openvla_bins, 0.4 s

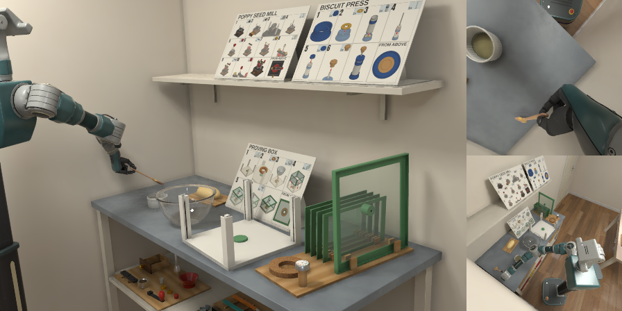R -491 71 2356, 70 31 65, -33 94 -9, 0, tips 15 37 124, 17 53 125, 7 45 63, -10 43 56, -22 41 51. Base. Camera 710, -5 -97 -23

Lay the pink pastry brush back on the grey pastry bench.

130 152 141 128 143 132 1 128 128 128 128 129 129 128 128 128 128 128 128 128 128 128 128 128 128
